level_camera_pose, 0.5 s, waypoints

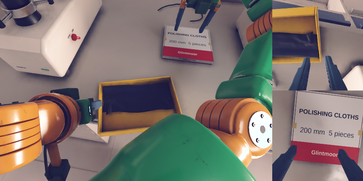R 196 322 453, 3 98 21, 99 0 -14, 80. L -116 321 142, 1 86 51, -99 7 -11, 29. Camera 1247, 0 87 50, 100 0 0
R549580363503598521599500486080 L471580286501586551401507489029

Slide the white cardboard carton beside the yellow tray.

R549591363503598521599500486080 L471591286
